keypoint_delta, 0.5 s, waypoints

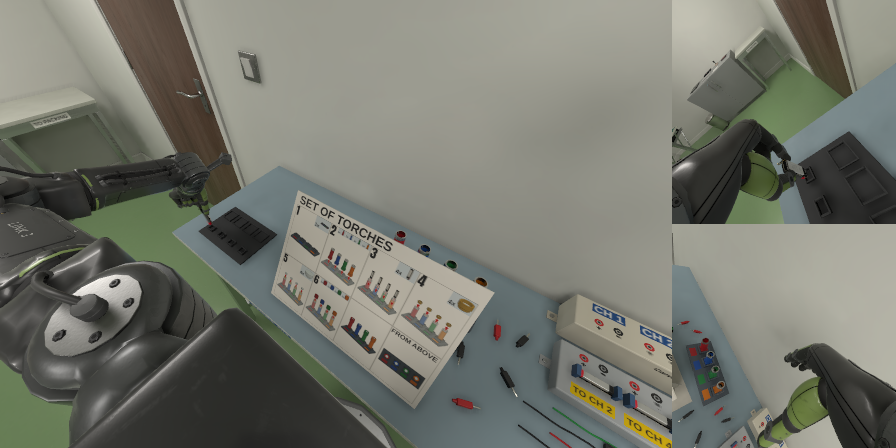R 391 89 207, 0 100 -1, 14 1 99, 96, tips 15 -12 123, 21 106 124, 4 106 125, -13 107 122, -28 104 102. L -411 523 548, 0 100 0, 80 0 -60, 4, tips 15 -33 124, 17 -59 126, 7 -44 64, -10 -41 57, -22 -41 52. Base. Head 38 47. Camera 620, 0 73 68, 100 0 0

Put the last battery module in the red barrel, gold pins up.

R500500500500500500500500500 L570474494489501496508501501t502485496i501514495m500499499r499500500l500500499 B500500500
